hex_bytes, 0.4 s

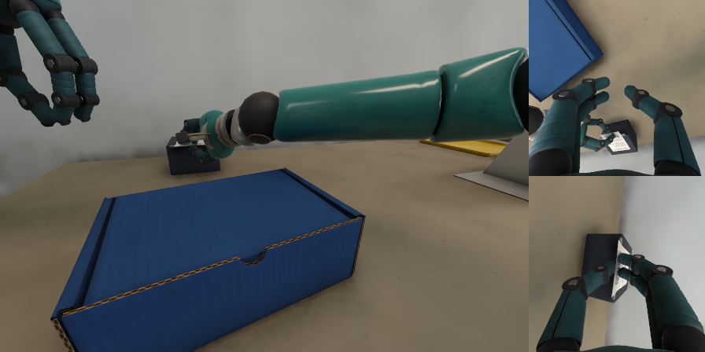R -162 116 478, -68 33 66, -24 -95 23, 0, tips 0 -9 146, 12 9 147, -12 9 147. L -237 22 259, 12 99 -2, -97 12 21, 20, tips 0 19 145, 12 -18 147, -12 -18 146. Base. Head 0 22. Camera 977, 0 37 93, 100 0 0

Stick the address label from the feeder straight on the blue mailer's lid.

7FA8F3776800800800FFF8008D97718007627A480075E79E79E84D7D97F37F778FD67800800800800800800800800800800800800800800
